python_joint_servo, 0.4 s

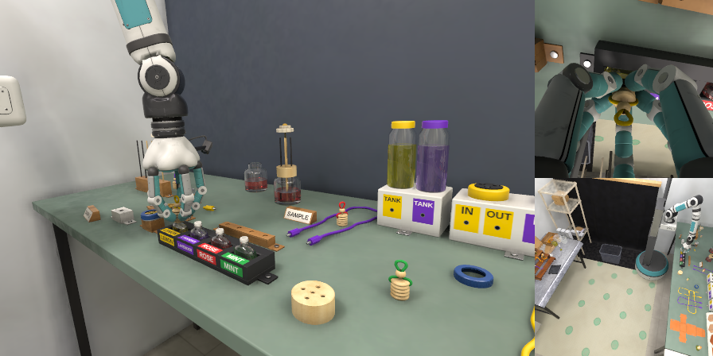R joints 40 35 131 3 14 92, 354 -225 64, 0 0 -100, -70 -72 0, 17, tips 0 -17 145, 15 -5 145, 10 13 146, -10 14 145, -16 -6 145. Torso joints 764. Base. Camera 50 -743 249, 72 66 -21, 66 -75 -5
arm.servo_j([0.690, 0.618, 2.279, 0.048, 0.245, 1.606])
arm.gripper.move(0.017)
arm.move_thumb(0.000, -0.017, 0.145)
arm.move_index(0.015, -0.005, 0.145)
arm.move_middle(0.010, 0.013, 0.146)
arm.move_ring(-0.010, 0.014, 0.145)
arm.move_little(-0.016, -0.006, 0.145)
torso.move(0.764)
base.move(0.000, 0.000, 0.000)

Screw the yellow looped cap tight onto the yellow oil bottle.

arm.servo_j([0.689, 0.623, 2.279, 0.038, 0.241, 2.462])
arm.gripper.move(0.003)
arm.move_thumb(0.000, -0.007, 0.141)
arm.move_index(0.004, 0.003, 0.138)
arm.move_middle(0.001, 0.005, 0.139)
arm.move_ring(-0.004, 0.002, 0.139)
arm.move_little(-0.004, -0.004, 0.139)
